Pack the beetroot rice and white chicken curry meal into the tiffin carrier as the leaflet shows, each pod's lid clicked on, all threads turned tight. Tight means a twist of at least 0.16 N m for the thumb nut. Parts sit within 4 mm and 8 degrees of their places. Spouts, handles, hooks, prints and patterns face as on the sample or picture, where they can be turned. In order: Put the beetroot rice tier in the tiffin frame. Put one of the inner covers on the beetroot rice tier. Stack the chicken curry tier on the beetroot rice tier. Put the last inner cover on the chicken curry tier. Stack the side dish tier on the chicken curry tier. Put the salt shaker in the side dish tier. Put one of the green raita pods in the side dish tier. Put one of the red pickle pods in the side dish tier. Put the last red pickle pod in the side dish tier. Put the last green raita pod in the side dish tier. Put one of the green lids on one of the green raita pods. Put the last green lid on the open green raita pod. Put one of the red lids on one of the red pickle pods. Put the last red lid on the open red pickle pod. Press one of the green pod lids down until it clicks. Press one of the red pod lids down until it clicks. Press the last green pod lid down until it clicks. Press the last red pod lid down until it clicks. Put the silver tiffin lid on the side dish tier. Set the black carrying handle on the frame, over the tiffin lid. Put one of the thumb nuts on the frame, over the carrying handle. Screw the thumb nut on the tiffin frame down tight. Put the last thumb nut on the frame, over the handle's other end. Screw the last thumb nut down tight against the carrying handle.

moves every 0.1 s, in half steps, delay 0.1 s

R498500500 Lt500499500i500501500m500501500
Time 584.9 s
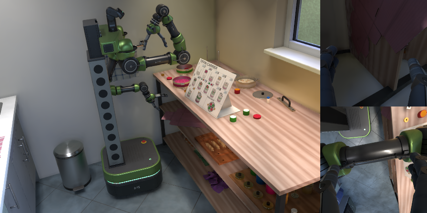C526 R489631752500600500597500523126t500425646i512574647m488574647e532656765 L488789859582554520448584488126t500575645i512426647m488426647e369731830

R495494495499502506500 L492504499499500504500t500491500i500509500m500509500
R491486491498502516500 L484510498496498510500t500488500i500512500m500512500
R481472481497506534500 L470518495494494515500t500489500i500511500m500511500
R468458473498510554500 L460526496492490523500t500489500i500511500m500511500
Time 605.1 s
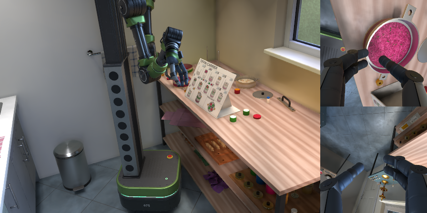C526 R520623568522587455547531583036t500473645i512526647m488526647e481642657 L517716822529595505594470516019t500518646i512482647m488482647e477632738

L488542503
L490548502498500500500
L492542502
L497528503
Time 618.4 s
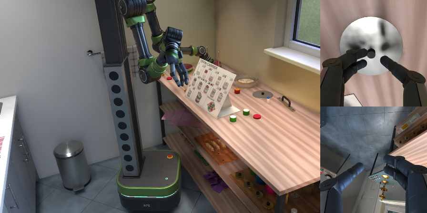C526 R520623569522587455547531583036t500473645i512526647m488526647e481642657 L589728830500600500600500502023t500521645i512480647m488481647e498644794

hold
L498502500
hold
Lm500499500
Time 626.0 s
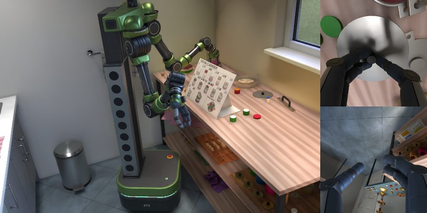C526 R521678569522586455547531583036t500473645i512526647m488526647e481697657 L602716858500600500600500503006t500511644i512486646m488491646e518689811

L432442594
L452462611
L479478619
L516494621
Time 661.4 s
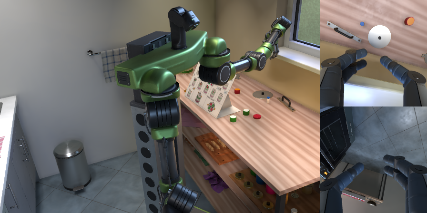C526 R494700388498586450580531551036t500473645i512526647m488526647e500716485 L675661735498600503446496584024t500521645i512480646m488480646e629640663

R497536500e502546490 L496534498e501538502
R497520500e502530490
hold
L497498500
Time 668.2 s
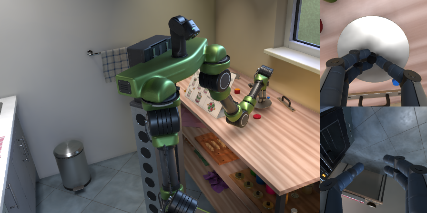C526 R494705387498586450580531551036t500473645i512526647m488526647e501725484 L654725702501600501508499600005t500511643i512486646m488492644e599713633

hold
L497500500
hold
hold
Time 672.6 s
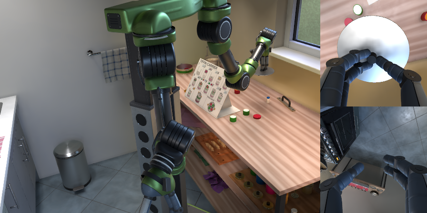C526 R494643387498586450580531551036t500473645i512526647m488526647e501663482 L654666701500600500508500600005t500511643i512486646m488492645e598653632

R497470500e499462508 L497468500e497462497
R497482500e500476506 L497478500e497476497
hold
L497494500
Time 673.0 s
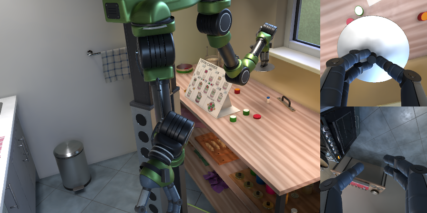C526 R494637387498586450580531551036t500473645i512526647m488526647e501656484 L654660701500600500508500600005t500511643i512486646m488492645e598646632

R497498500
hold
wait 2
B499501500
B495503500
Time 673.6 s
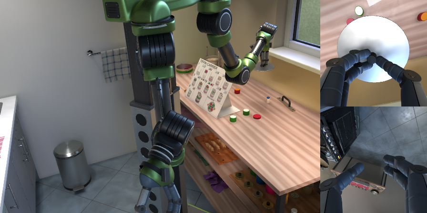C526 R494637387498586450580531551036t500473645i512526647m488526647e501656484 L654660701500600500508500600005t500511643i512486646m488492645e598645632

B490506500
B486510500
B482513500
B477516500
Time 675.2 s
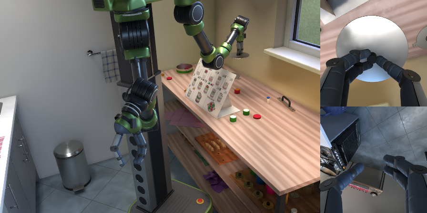C526 R469637455498586450581531550036t500473645i512526647m488526647e478656548 L631660768500600500508500600005t500512644i512487646m488492645e575645695

B441541500
B440542499
B439542499
B438542499
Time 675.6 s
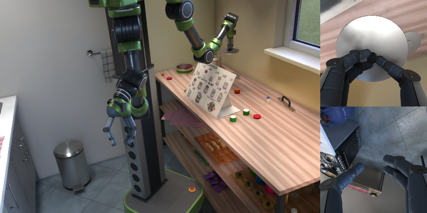C526 R458637485498586450581531550036t500473645i512526647m488526647e467656577 L621660797500600500509500600005t500512644i512487646m488492645e565645725

B438542499
B439542499
B440542500
B441541500
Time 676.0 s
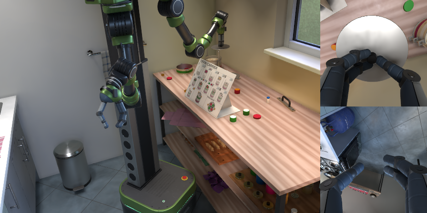C526 R447636516498586450581531550036t500473645i512526647m488526647e456656608 L610660828500600500509500600005t500512644i512487646m488492645e555645755

B442540499
B444539499
Lt500485493m500507497 B446537499
B449535500
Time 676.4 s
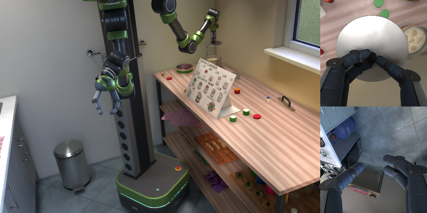C526 R437636544498586450581531550036t500473645i512526647m488526647e446656637 L601660857500600500509500600005t500512644i512487646m488492645e545645784

B451534500
B454532499
B457530499
B460528500
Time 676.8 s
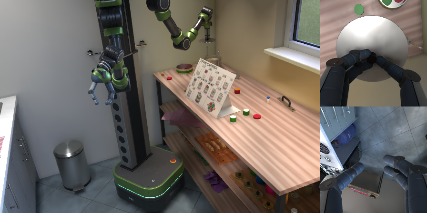C526 R428636569498586450581531550036t500473645i512526647m488526647e438656662 L593660880500600500509500600005t500512644i512486646m488492645e536645809

B463525500
B467522499
B472520499
B476517500
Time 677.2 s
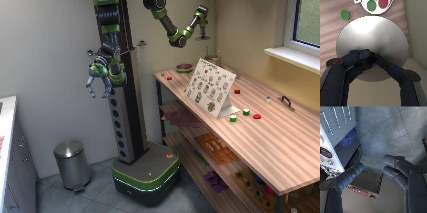C526 R422636587498586450581531549036t500473645i512526647m488526647e431656680 L587660898500600500509500600005t500512644i512486646m488492645e530645827

B480514500
B484511500
B488508500
B492505500
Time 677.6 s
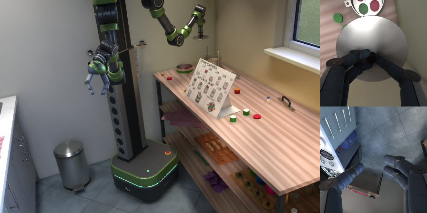C526 R419636596498586450581531549036t500473645i512526647m488526647e428656691 L584660907500600500509500600005t500512644i512486646m488492645e527645838

hold
hold
hold
hold
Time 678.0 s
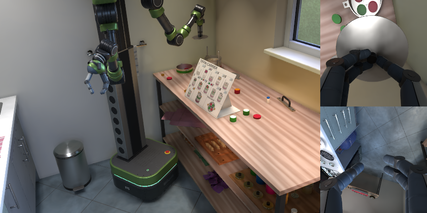C526 R418637597498586450581531549036t500473645i512526647m488526647e427656693 L583660909500600500509500600005t500512644i512486646m488492645e526645840

hold
hold
L516500497
L540504488
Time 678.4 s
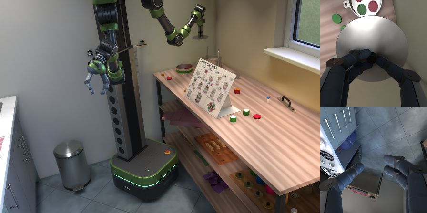C526 R418636597498586450581531549036t500473645i512526647m488526647e427656693 L583660909500600500509500600005t500512644i512486646m488492645e526645840

L577514478
L597530474
L598558472
L582582478500498500500
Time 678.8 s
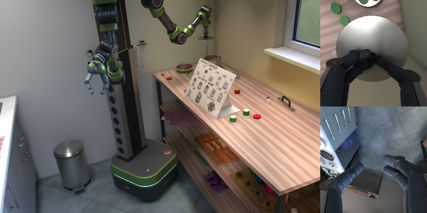C526 R418637597498586450581531550036t500473645i512526647m488526647e427656693 L597664905500600500509500600005t500512644i512486646m488492645e532642840

L555606484
L532622491500498497500
L512632495
L503630497
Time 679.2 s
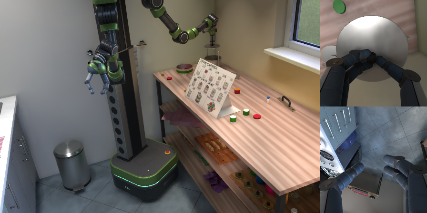C526 R419636597498586450581531550036t500473645i512526647m488526647e427656693 L607683902499600500508500600005t500512644i512486646m488492645e536641838

L500608497
L499580498
L497544500
Lm500506498
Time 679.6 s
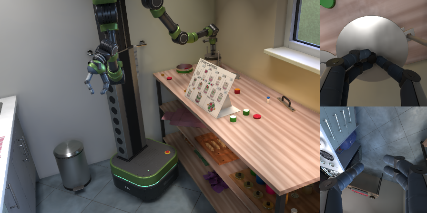C526 R419637597498586450581531550036t500473645i512526647m488526647e427656693 L608702902500600500508500600005t500512644i512486646m488492645e535642837

hold
hold
hold
hold
L499502498
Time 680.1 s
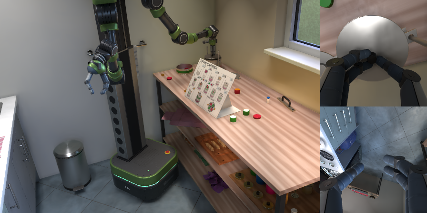C526 R418637597498586450581531549036t500473645i512526647m488526647e427656693 L608703902500600500508500600005t500512644i512486646m488492645e535642837

L500506497
L500512497497498500500
L502516499
L500524500
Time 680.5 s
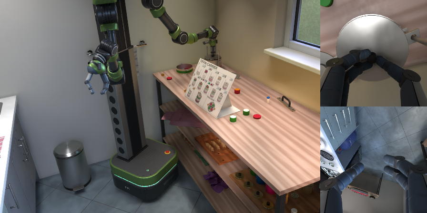C526 R419637597498586450581531550036t500473645i512526647m488526647e427656693 L608705902500600499508501600005t500512644i512486646m488492645e535642837

L499530498
L497528500
L497522500
hold
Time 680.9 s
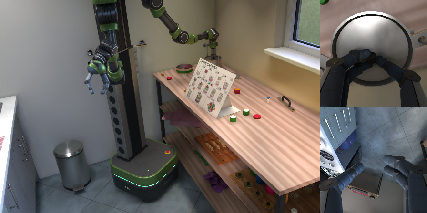C526 R419637597498586450581531549036t500473645i512526647m488526647e427656693 L608710901500600498507502600005t500512644i512486646m488492645e536641837

hold
hold
L497498500500502500500t500488495i500515494m500505498
Lt500496498i500505498m500502499
Lt500501500i500499500m500499500
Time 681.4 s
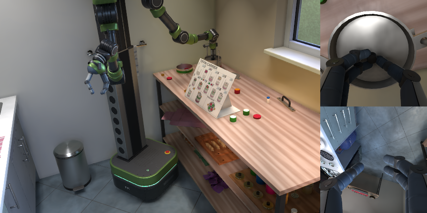C526 R418637597498586450581531549036t500473645i512526647m488526647e427656693 L608711902500600499508501600005t500512644i512486646m488492645e536641837

Lt500502500i500498500m500498500
L497490500t500503500i500498500m500497500
L496478498
L489460496502500499500m500498500
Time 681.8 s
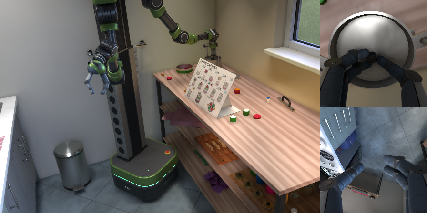C526 R419637597498586450581531549036t500473645i512526647m488526647e427656693 L608710901500600499508501600012t500515644i512483646m488489645e536641837

L476448494502502499500
L450446485504506499500t500501501m500495501
L421454476504508499500t500502501m500495501
L393470469506510500500t500503501i500499500m500495501
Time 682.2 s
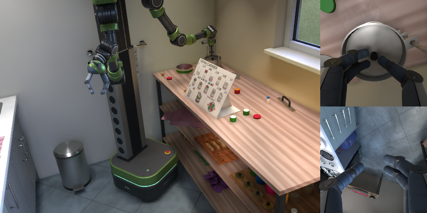C526 R419636597498586450581531549036t500473645i512526647m488526647e427656693 L603702900501600500510500599014t500516644i512483646m488486646e531645835

L377484467507512499500
L369500463507512499500
L368508462507512499500
L368516462507512499500
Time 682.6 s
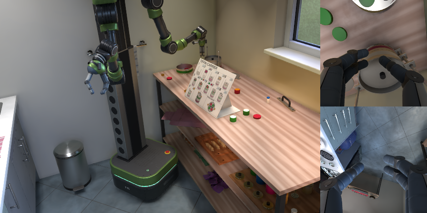C526 R418637597498586450581531549036t500473645i512526647m488526647e427656693 L582699894502600505517495598019t500518645i512482646m488483646e513655824

L368522462508512501500
L369528463508512501500
L372532463507512499500
L379540465507512499500
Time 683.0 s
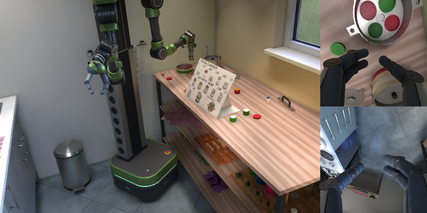C526 R418637597498586450581531550036t500473645i512526647m488526647e427656693 L558704887503599510525490596019t500519645i512482646m488483646e492659808

L390548469506512498500
L416546478504510499500
L444538485504506499500
L472524493
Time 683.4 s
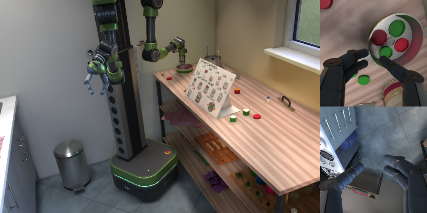C526 R418637597498587450581531550036t500473645i512526647m488526647e427656693 L540711882505599513531486594019t500519645i512482646m488483646e478657793

hold
hold
L500500503
hold
hold
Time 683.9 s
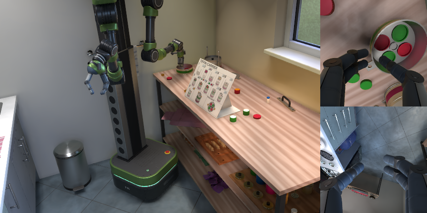C526 R418637597498586450581531550036t500473645i512526647m488526647e427656693 L538713881505599514532485594019t500519645i512482646m488483646e476657789

hold
hold
L501502502
hold
hold
L500500503
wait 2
L497514503500502500500
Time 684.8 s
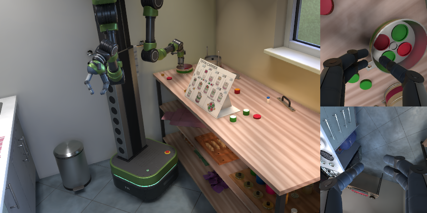C526 R418637597498587450581531550036t500473645i512526647m488526647e427656693 L538714881505599514532485594019t500519645i512482646m488483646e477657790

L498532504
L498550504
L498558504500502500500
L498550501
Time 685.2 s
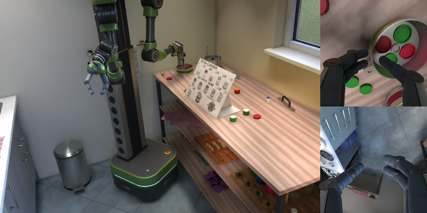C526 R418637597498587450581531550036t500473645i512526647m488526647e427656693 L538720882505599514533485593019t500519645i512482646m488483646e477657790

L498534501
hold
hold
hold
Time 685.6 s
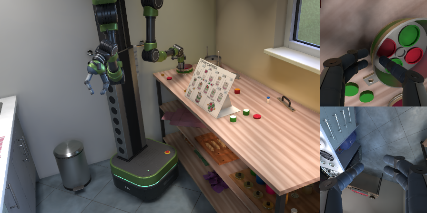C526 R418637597498586450581531550036t500473645i512526647m488526647e427656693 L538725882505599514533485593019t500519645i512482646m488483646e478657791

Lt500497500i500503500m500504500
Lt500496500i500504500
Lm500504500
Lt500496500i500504500m500504500
Lt500496500i500504500m500504500
Lt500496500i500504500m500505500
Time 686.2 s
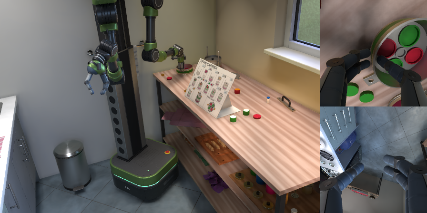C526 R418637597498586450581531550036t500473645i512526647m488526647e427656693 L538725882505599514533485593010t500514645i512487646m488488646e478657791

Lt500496500i500504500m500505500
Lt500496500i500504500m500505500
Lt500496500i500504500m500505500
Lt500496500i500504500m500499500
Lt500501500i500504500
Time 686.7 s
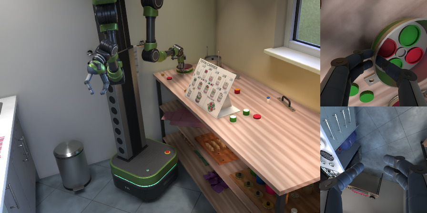C526 R418637597498587450581531550036t500473645i512526647m488526647e427656693 L538725882505599514533485593000t500509646i512492647m488492647e478657791

Lt500485492i500511495m500513494
L498502501t500470480i500523487m500526486
Lt500461469i500531479m500533479
Lt500463470
L498494501m500531480
L498486501t500464471
